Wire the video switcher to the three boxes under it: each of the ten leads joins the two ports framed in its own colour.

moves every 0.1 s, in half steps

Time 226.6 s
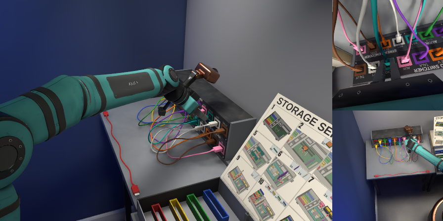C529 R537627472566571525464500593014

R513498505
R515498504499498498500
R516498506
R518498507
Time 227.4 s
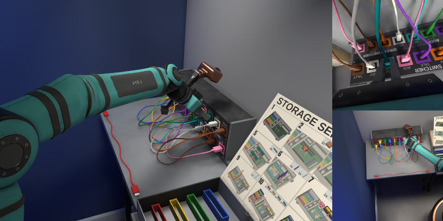C529 R539627472565572524464501593014

R500498500
hold
hold
hold
hold
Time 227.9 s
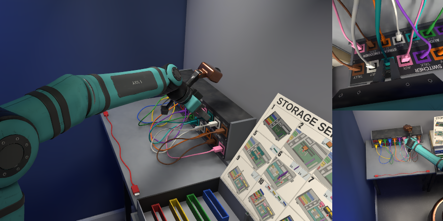C529 R539627472565572525464501593014

R502498499503500497515
R499498498
R497498497
R490494493
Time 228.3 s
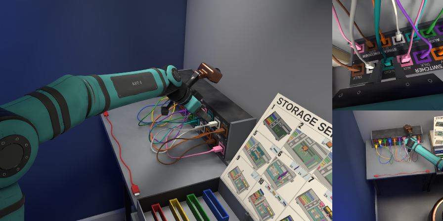C529 R539627473566571525464500593029

R483486492
R478474490
R467460490500498500500
R457452493500496500500
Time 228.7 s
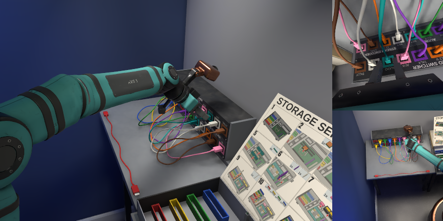C529 R536624471566571526464500593029

R441456505500488500500
R427466517500480500500
R411484535500470500500
R401500548500462500500
